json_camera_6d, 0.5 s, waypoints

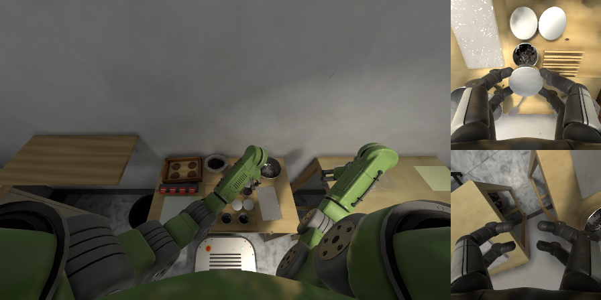R 492 165 696, 0 57 82, -90 -35 24, 34, tips 18 -25 131, 18 25 131, -18 25 130, -18 -25 130. L 118 170 798, 0 58 82, -100 -1 0, 41, tips 19 29 145, 18 -28 146, -18 -28 146, -18 29 146. Base. Head 0 55. Camera 855, 0 -57 -82
{"right": {"position": [0.492, 0.165, 0.696], "rotation": [-0.429, 0.741, -0.516, -0.903, -0.354, 0.243], "gripper": 0.034, "thumb": [0.018, -0.025, 0.131], "index": [0.018, 0.025, 0.131], "middle": [-0.018, 0.025, 0.130], "ring": [-0.018, -0.025, 0.130]}, "left": {"position": [0.118, 0.170, 0.798], "rotation": [-0.008, 0.818, -0.576, -1.000, -0.007, 0.004], "gripper": 0.041, "thumb": [0.019, 0.029, 0.145], "index": [0.018, -0.028, 0.146], "middle": [-0.018, -0.028, 0.146], "ring": [-0.018, 0.029, 0.146]}, "base": [0.000, 0.000, 0.000], "head": [-0.002, 0.959]}

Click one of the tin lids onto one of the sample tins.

{"right": {"position": [0.492, 0.165, 0.697], "rotation": [-0.429, 0.741, -0.516, -0.903, -0.354, 0.243], "gripper": 0.034, "thumb": [0.018, -0.025, 0.131], "index": [0.018, 0.025, 0.131], "middle": [-0.018, 0.025, 0.130], "ring": [-0.018, -0.026, 0.131]}, "left": {"position": [0.120, 0.196, 0.814], "rotation": [-0.009, 0.663, -0.749, -1.000, -0.007, 0.006], "gripper": 0.026, "thumb": [0.018, 0.007, 0.138], "index": [0.020, 0.003, 0.135], "middle": [-0.016, 0.003, 0.135], "ring": [-0.017, -0.003, 0.134]}, "base": [0.000, 0.000, 0.000], "head": [-0.003, 0.959]}
